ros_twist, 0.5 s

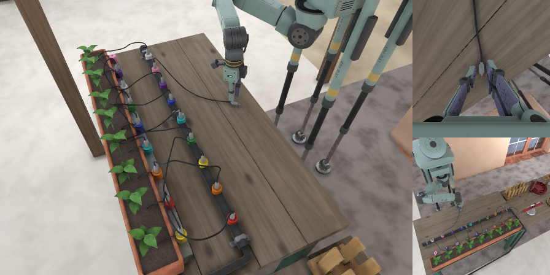R 567 63 53, -4 3 -100, -72 -70 0, 21. Base. Camera 1014 801 841, -26 -57 -78, -91 41 0

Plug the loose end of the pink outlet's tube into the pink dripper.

twist: {linear: {x: 0.001, y: -0.002, z: -0.057}, angular: {x: 0.00, y: 0.00, z: 0.02}}
gripper: {position: 0.021}
cmd_vel: {linear: {x: 0.000, y: 0.000}, angular: {z: 0.000}}
